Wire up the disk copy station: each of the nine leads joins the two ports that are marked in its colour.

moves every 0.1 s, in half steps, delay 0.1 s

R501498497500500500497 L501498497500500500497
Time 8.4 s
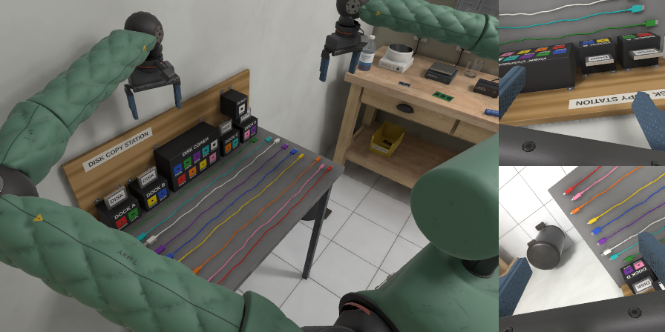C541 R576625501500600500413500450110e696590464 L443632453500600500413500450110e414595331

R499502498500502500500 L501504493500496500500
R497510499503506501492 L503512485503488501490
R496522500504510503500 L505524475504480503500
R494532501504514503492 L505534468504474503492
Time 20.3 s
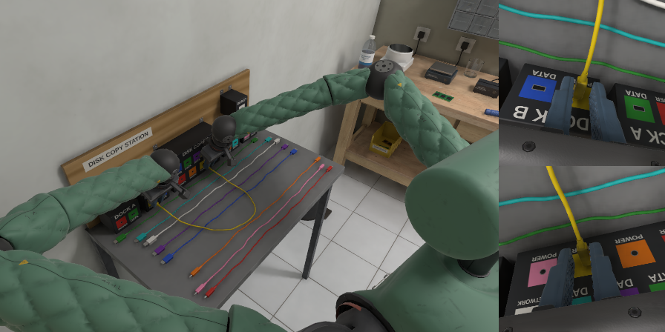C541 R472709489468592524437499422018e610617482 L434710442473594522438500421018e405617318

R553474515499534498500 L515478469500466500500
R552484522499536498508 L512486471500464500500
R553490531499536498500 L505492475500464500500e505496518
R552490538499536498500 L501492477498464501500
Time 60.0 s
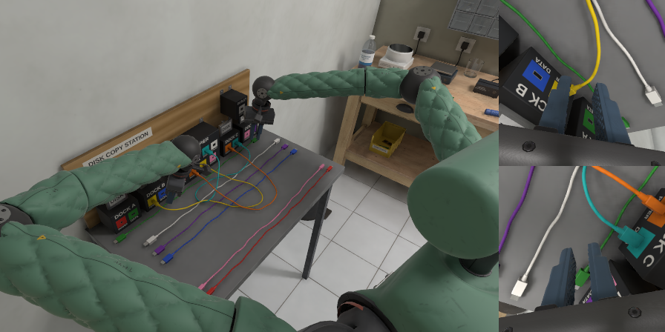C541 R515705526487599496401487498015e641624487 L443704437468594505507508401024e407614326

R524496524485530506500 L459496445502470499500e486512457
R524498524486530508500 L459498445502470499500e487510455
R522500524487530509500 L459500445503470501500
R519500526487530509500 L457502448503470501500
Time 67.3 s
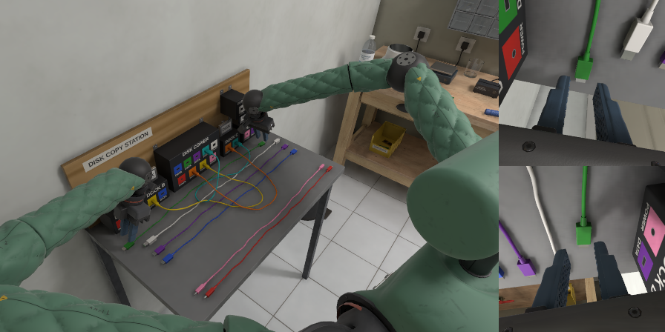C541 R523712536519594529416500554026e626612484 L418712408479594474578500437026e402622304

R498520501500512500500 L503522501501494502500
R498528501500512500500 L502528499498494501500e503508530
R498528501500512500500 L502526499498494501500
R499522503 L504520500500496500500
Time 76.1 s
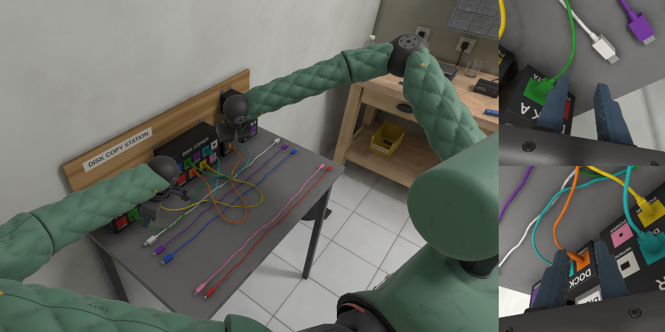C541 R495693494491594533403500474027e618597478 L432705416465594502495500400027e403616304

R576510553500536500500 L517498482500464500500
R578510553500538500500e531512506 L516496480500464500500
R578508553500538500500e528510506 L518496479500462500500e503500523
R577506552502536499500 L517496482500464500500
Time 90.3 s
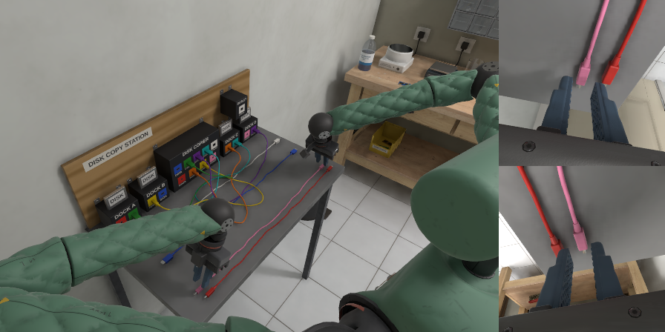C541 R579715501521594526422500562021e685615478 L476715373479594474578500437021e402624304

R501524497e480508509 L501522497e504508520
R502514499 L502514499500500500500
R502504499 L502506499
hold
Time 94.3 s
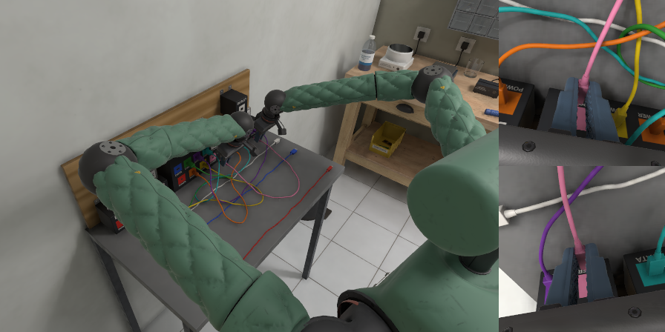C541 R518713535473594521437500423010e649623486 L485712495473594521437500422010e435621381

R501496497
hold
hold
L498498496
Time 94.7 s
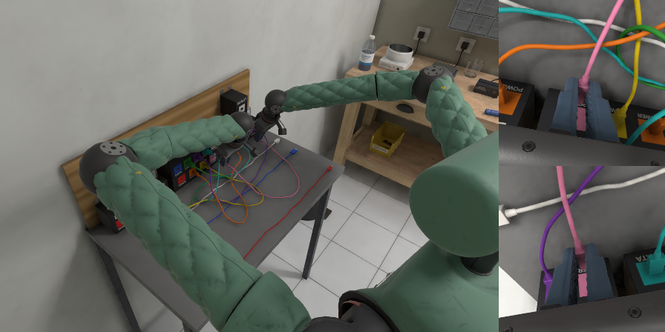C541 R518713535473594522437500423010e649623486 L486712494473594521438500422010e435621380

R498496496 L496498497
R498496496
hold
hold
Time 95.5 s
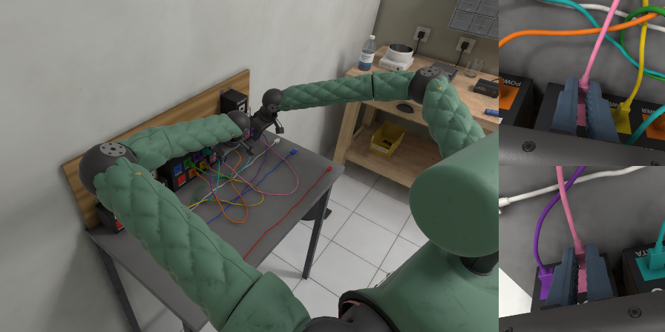C541 R515713537473594521437500422010e646623487 L482712497473594521437500422010e435622380

R483496511 L483494511
R489494508 L488496507
R488494507503500501500 L487498505
R484496508e467514502 L484498508503500501500
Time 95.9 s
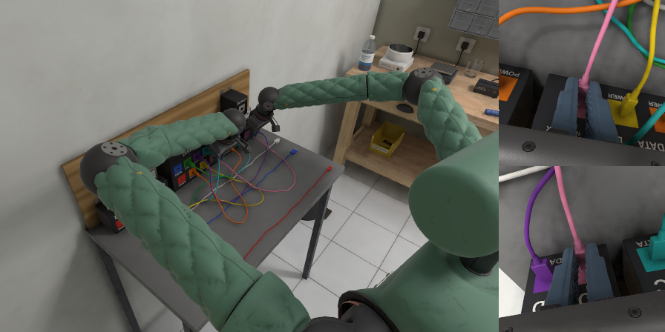C541 R512713540473594521437500422010e642625487 L479712499474594521437500422010e435622381

R482498509e469514501 L481498510504500503500
R482498512504500503500e467512502 L479498511
Re476512502
hold
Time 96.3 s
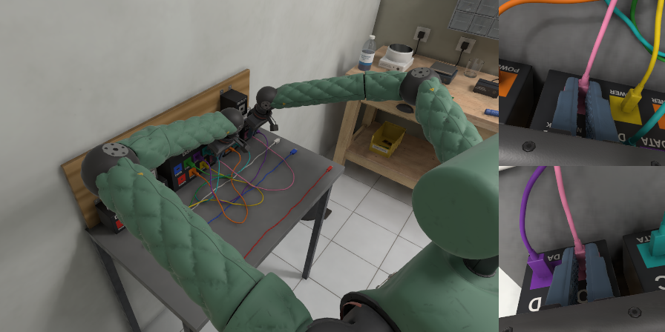C541 R511713541474594521437500422010e639624487 L478712500474594521437500423010e435623381

hold
R496498500502500504500 L496498500
R504496495 L502498495503500501500
R503496494503500501500 L503496494
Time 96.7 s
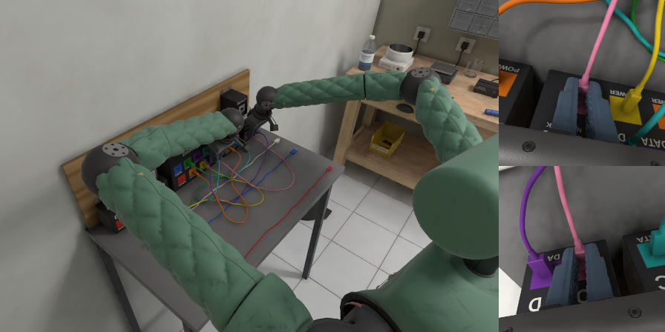C541 R511713541473594521437500422010e639624487 L478712500474594522437500423010e435623381

hold
hold
R502494495
R502494495500500500500
hold
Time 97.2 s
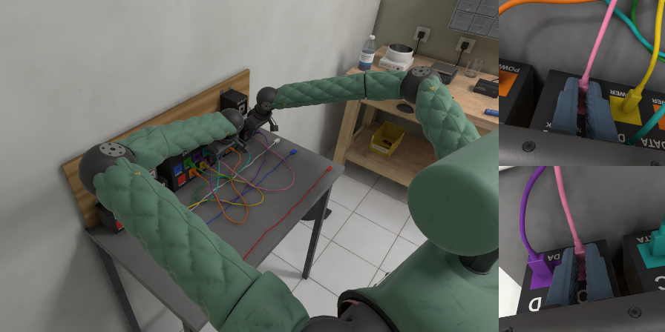C541 R511713541473594522437501422010e640623487 L478712500474594522437501423010e434622380

hold
R503494494500500500510 L501496493498500501510
R503494494500500500508 L502496495498500501508
hold
R501494497
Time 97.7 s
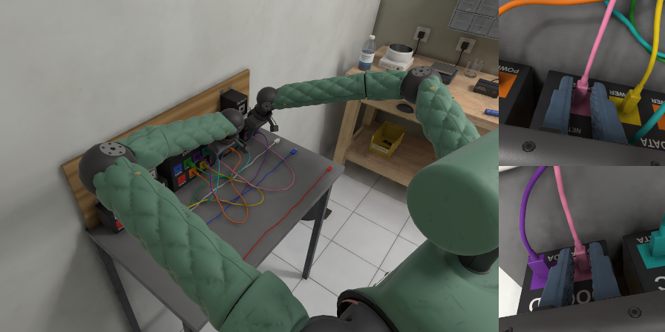C541 R511713540473594522437500422018e641623487 L478712500473594522436500423020e435622380

hold
R503490494 L503488494
R511476487 L511470487
R521466484500510500503 L521442480500494500500
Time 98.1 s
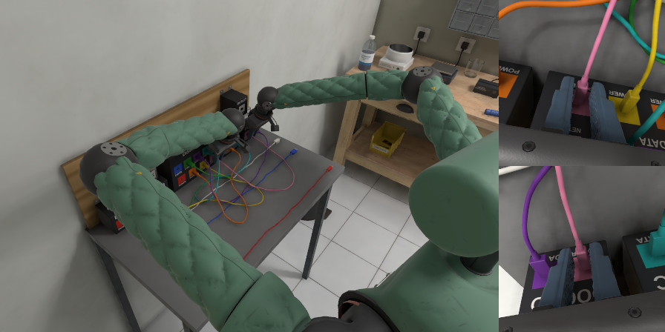C541 R512713540473594522437500422018e641623487 L479712499473594522436500423018e435622381

R527466483500524500505 L528422472500488500500
R528472485500530500500 L514424458502480499500
R527482488500532500500 L495442444500470500500
R521490493500534500500 L472468435500466500500
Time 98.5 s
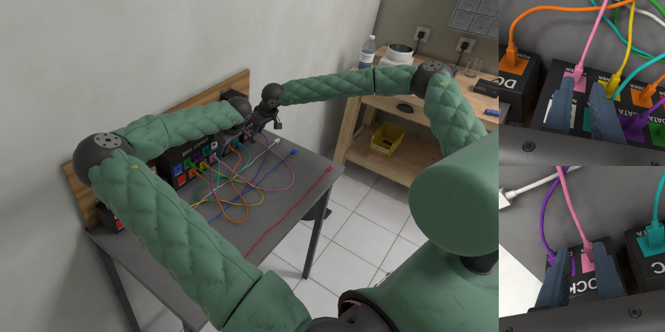C541 R518706537477594526425500434023e647617485 L483696492471594519446501416018e433612376

R518492495499534498500e482492500 L462490432500466500503e480494472
R519494497499534498500e479492500 L452502428499464498500
R521492500500534500500 L455502429499464498500
R519494501500534500500 L457504428498464501500
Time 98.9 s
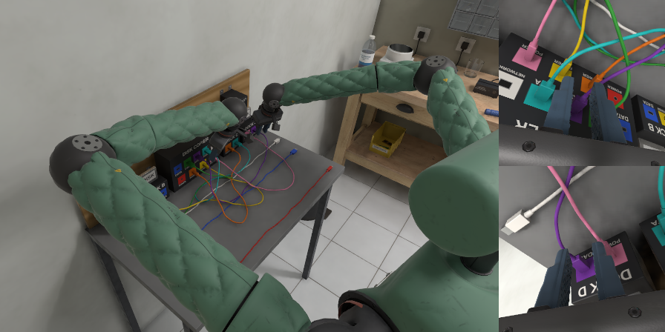C541 R522705536484594530412500453023e647614485 L476694479468594512467501406021e428609368

R519494501500534500500 L456504426498464501500
R517496502500532500500 L455504429500466500500
R518498504500534500500 L453502430500464500500
R515496503500534500500 L455502429500464500500
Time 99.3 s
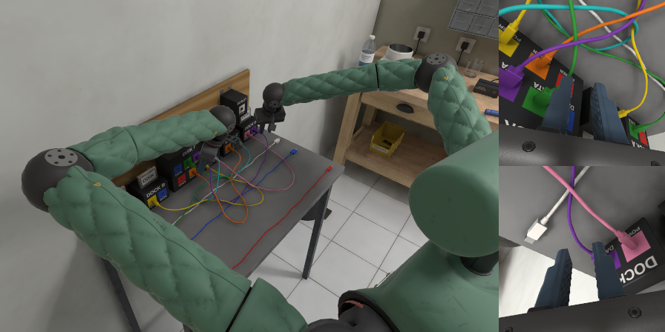C541 R526705537492594533403500477023e647612485 L466696464466594503493500400021e421610358

R515496503501534497500 L455504429500464500500e475510457
R516496505502534499500 L455504429500464500500e477508458
R516496505500532500500 L458502430497466499503e477512458
R518498504500534500500 L457504428498464501500e477512453
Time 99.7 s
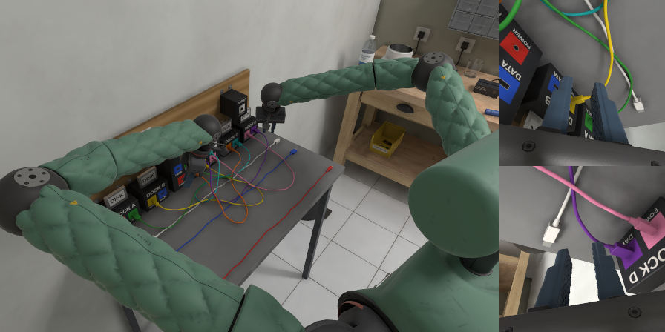C541 R529705539501594535400500503023e644612484 L456697449466594494520501402021e415610346

R517498502500534500500e471506502 L460504429500466500500
R517500502500532500500e471506502 L459506431500466500500
R517502502500534500500 L459510431500464500500
R519510501500534500500 L460520433500464500500
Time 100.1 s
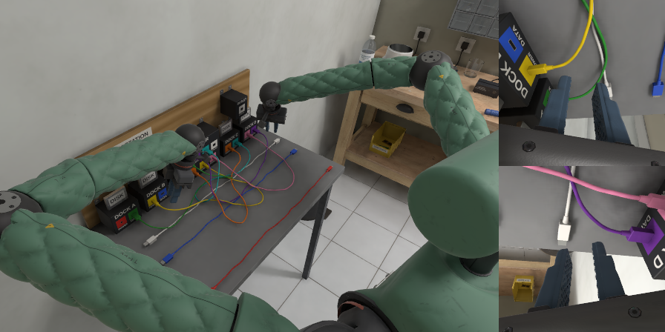C541 R532705540509594533404500528023e642610484 L447698433469594485545501411024e409612332

R517512502500534500500 L462526437500464500500
R517516502500532500500 L466534436498466501500
R514516501500530500500 L471540445498468501500
R513516502500524500500 L477536458500474500500e491520480
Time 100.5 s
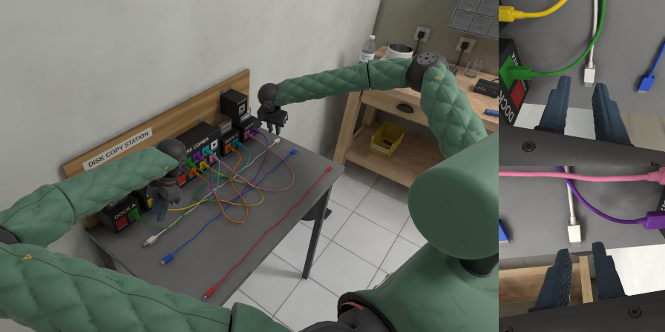C541 R536708541518594529414500551023e640612485 L438705419474594477568501426024e405617319

R510512502500516500500 L484526470500482500500
R509506500500508500500 L494510485500490500500
hold
hold
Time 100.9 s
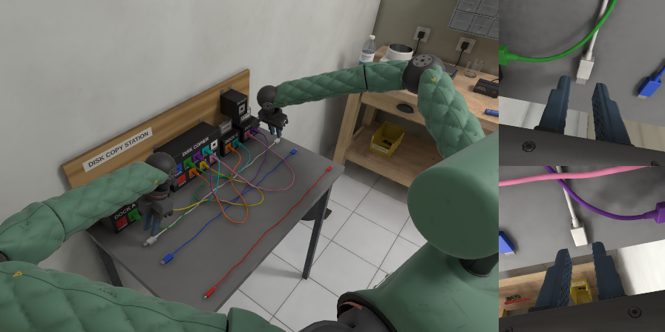C541 R538711541522594527422500563023e638614485 L434711412478594474578500437024e403620314

R502496499 L502496499
hold
hold
L504496500
R506496499 L507494501
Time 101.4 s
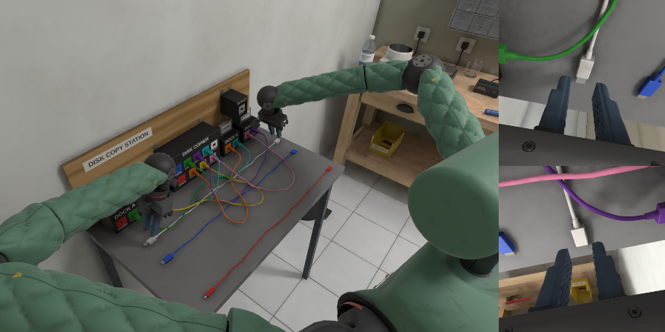C541 R537711541522594527422500562023e638614485 L434711412479594474578500437024e403620314

R507496501
L504496498
hold
hold
R502514499 L502512499
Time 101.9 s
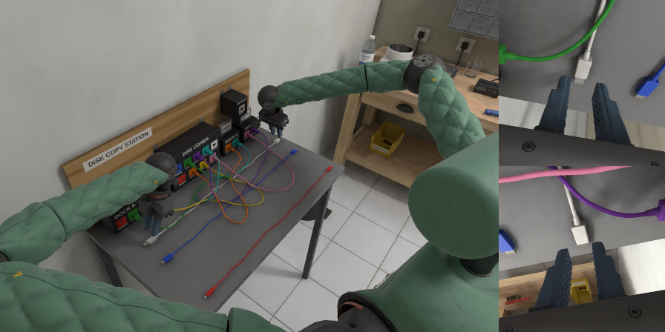C541 R538711541522594527422500562023e639614485 L435711412478594474578500437024e403620314

R502528499 L503526501
R502532499 L503532501
R502528499 L503528501
R504524498 L504522498
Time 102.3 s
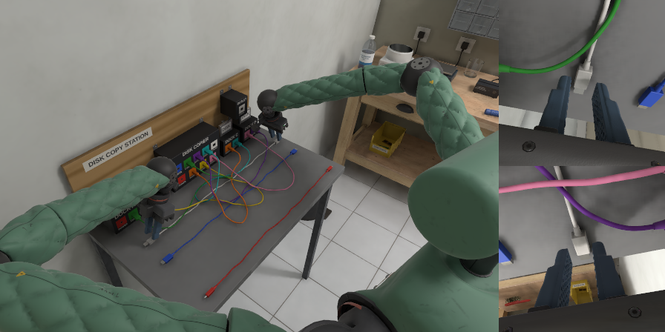C541 R538716541522594527422500563023e638617486 L434716413479594473578500437024e403622315

R504518498e479518502 L504516498
R504508498 L504508498
hold
hold
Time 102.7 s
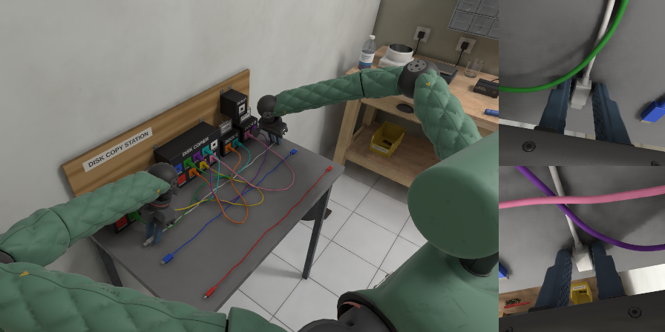C541 R538721541522594527422500562023e637618486 L435721412478594473578500437024e403624316

R503498501500500500477 L502496499500500500476
hold
hold
hold
hold
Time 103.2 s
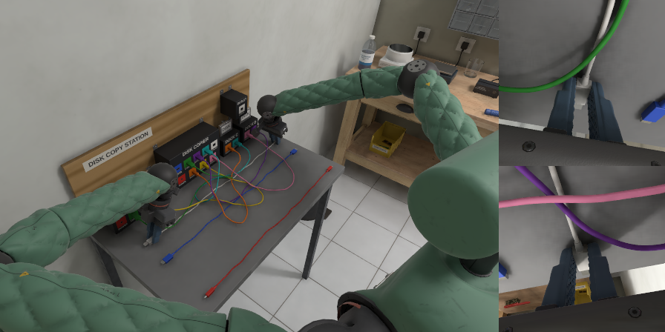C541 R538721541522594527422500562014e636618486 L434721412479594474578500437014e403624316

hold
R502488499 L504486500500502500500
R501470497500498500500 L504470503
R499452498500490500500 L506454511500510500500
R493444499500478500500 L511444521498522501500e510474531
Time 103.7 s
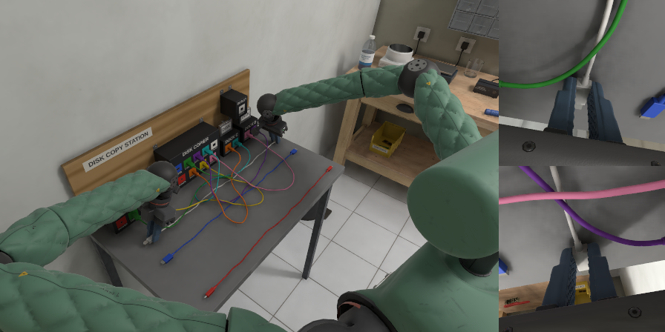C541 R538718541522594527422500562014e637617486 L435718413479594474577500437014e403623315

R488442499500470500500 L518440534499530503500
R486444499501466502500 L520442542501534502500
R486450494498464501500 L522450545500536500500
R485452492500462500500 L529454550500538500500
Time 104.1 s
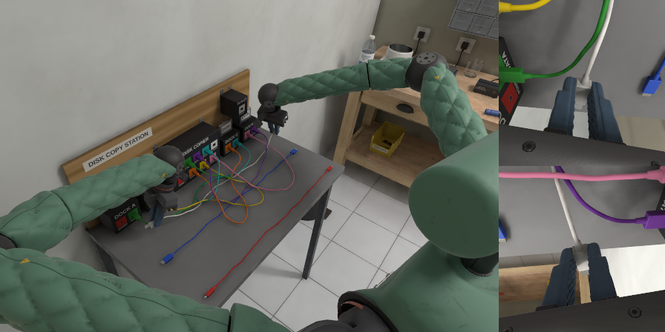C541 R535707541516594531411500545014e640611485 L437707419473594478563500422014e405617320

R485456490500464500500 L536462555500536500500
R486462487500464500500 L547470563500536500500e524484571
R488464486500464500500 L555476568500536500500e528488578
R486464482501464502500 L562480574500538500500e533488582
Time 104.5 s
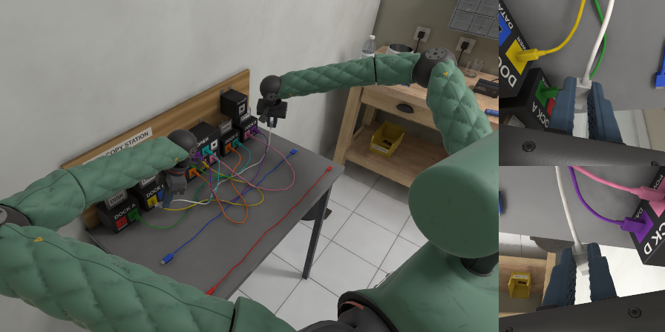C541 R531698539507594534402501518014e644608484 L445699432468594486539500408014e408613330

R486466482498466501500e499496498 L562482574502536499500
R485466481498464501500 L566484576502536499500
R484466479500464500500 L564486577502536499500
R486470478500464500500 L566486576501536502500
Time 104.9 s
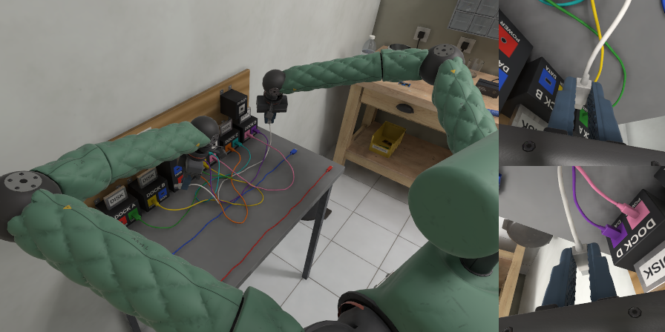C541 R528691536497594534400500491014e648605483 L458695449466594496512500401014e415609345

R486470478500464500500 L565486574501536502500
R486468478500464500500 L568486577502538499500e546502578
R484468479500464500500 L566486576502536499500
R483470477500464500500 L566486576500536500500
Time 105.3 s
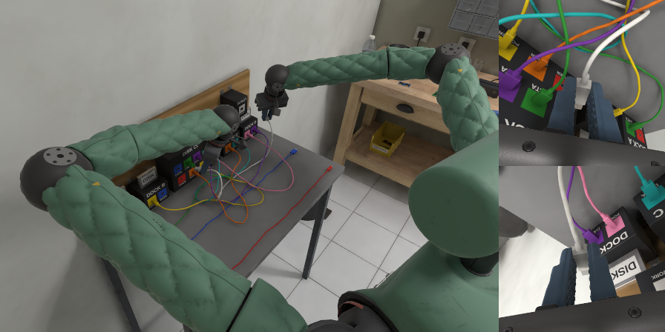C541 R525685531488594532407500464014e652604482 L472693466466594505484500401014e424608361

R482474478500464500500e493508504 L560490574500536500500
R477476483500464500500e488508504 L555492573502536499500
R471478484500464500500e480514506 L543504568502536499500
R467488488500466500500e472522508 L523522560502534499500
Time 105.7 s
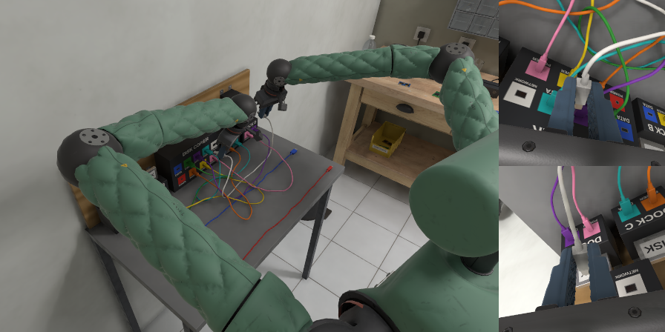C541 R520679527479594527422500437014e653604482 L487691485469594515455499411014e434609376

R466494496500470500500e464524510 L507530551502530499500
R469498501500480500500 L493526533502522499500
R479498500501488502500 L493518517502514499500
R492498498501494502500 L497506504
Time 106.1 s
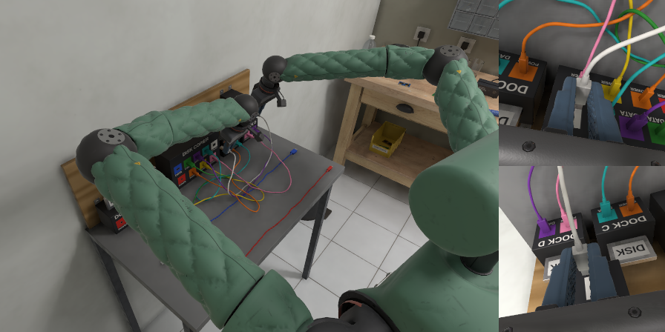C541 R514678527474594522435500424014e649606483 L488697495473594521439500421014e436613380

hold
hold
hold
hold
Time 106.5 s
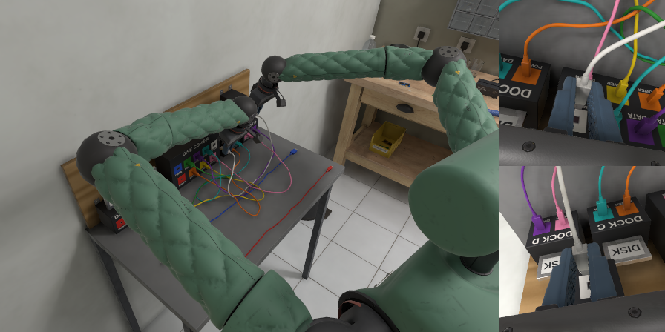C541 R513678527473594522437500422014e650607483 L488698496474594522437500423014e436614380

hold
R495498496 L496498497
L495498496
hold
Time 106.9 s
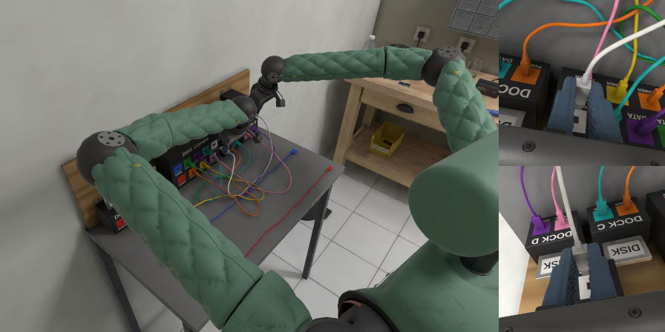C541 R512679527473594521437500422014e649607483 L488699496474594522437500422014e436614380

hold
R489496506 L489496506
R480496513 L481496515
R476496515499500498500 L475498518
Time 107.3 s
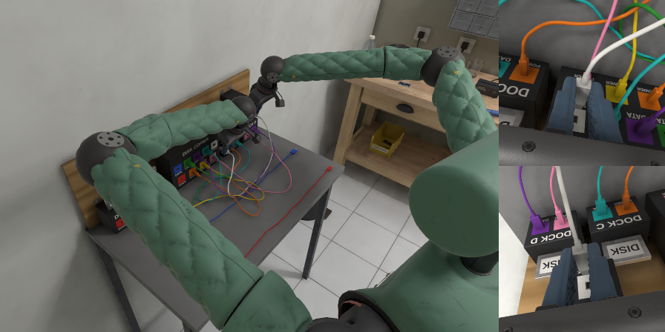C541 R512678527473594522437500422014e648607483 L487699496474594522437500423014e436615380

R478494514 L478498514
R482494509 L483496511
R486496508 L488496507501500502500
R489496506503500501500 L489496506
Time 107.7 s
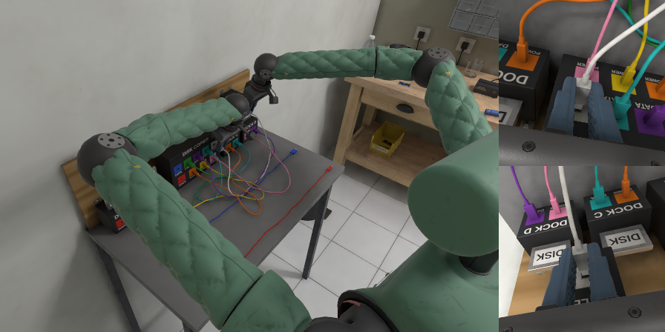C541 R507678531474594521437500422014e643608483 L482699500474594522437500422014e436616380

R488498507 L488496507
R486498508 L486498508
R483498507501500502500 L484498508
R481498510502500504500 L482498509504500503500
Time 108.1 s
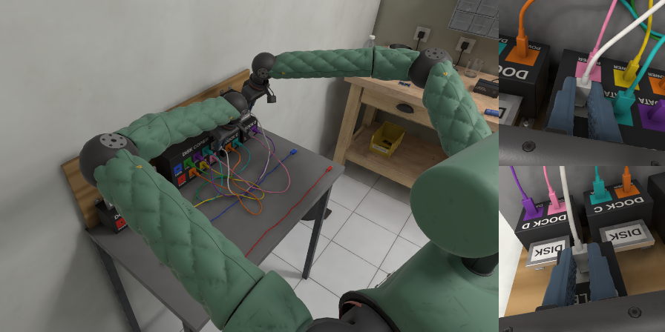C541 R505678533474594521437500422014e639608484 L480699502474594521437500423014e436617381

R479498511 L479498511
hold
R483498507505500504500
hold
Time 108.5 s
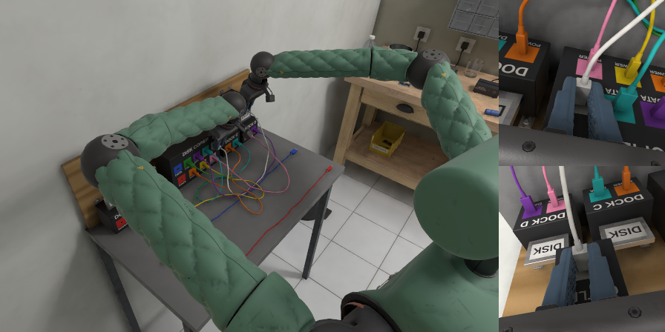C541 R504678533474594521437500422014e638609484 L479699502474594521436500423014e436617381

hold
R496498500502500504500 L494498501
R503496494e503500501 L503498496504500503500
R505496493e503502501 L504496495
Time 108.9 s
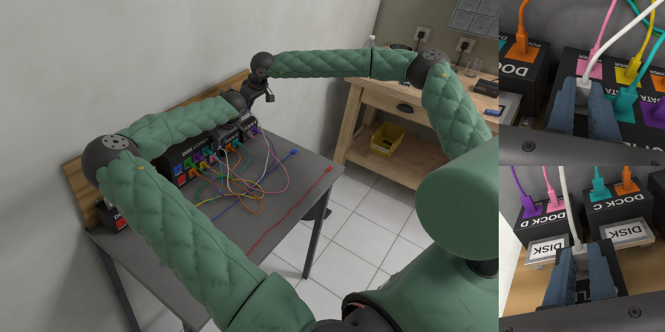C541 R504678533474594521437500422014e638609484 L479699502474594521436500423014e436617381

hold
hold
hold
R501496493500500500510 L501496493500498500510
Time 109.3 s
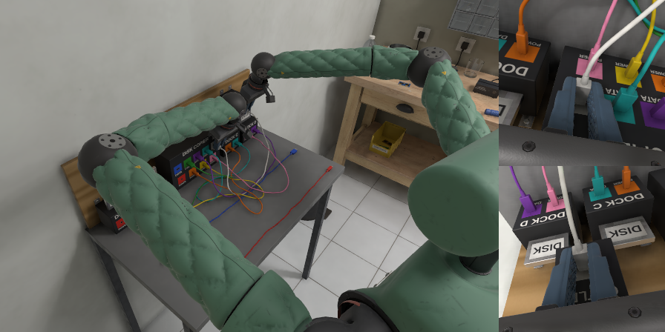C541 R504678533473594522437500422014e640607484 L479699502473594522436500423014e436616380

R501496493499500498508 L502496495500500500508
L502496495
hold
R503494496 L501494497500498500500
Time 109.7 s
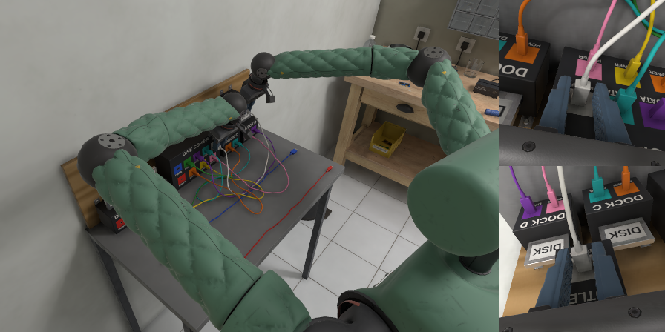C541 R505678533474594521437500423022e640607483 L480698502473594522436500423022e436616380

R505486493 L507482492
R511476487 L514470479500496500500
R529470478501508502500 L521466455500486500500e504480498
R547474468501518502500 L527472431500474500504e499482494
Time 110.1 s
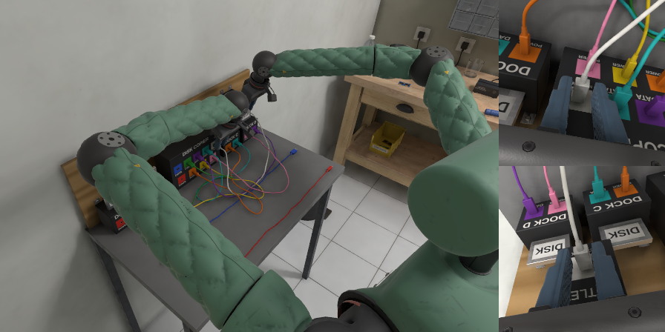C541 R506676532474594521437500422022e642606483 L481696500473594522438500422022e436614380

R556484461500524500500 L528478421500466500500e495488491
R559492462499528498500 L522486418500464500505
R560502464499530498500 L518490415500462500500
R557506467500528500500 L514496416497462499500
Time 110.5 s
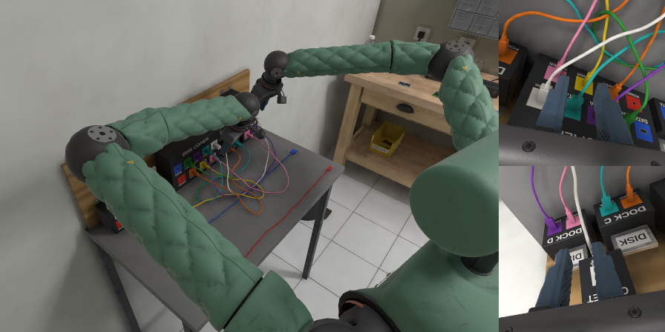C541 R518673524477594526424500435022e653601481 L488691484468594516457501410027e434608375

R558512469499530498500 L508498412497462499500
R557514472499530498500e522498495 L501500413500464500500
R554516474500530500500 L498504411500462500500e482500475
R553518476500530500500 L494506408499462498500e478504471
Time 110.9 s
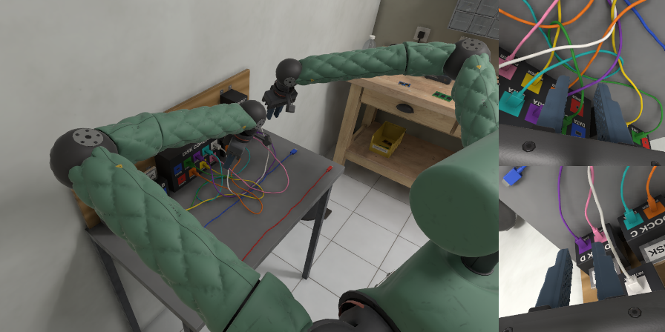C541 R532676518484594531410500455022e665599479 L490691464465594505487501401027e429605367

R551520477499530498500 L494506408499464498500e477506469
R552524479499530498500 L490508410497464499500
R550524478500528500500 L491506412498464501500
R552526479500530500500 L492506409500462500500
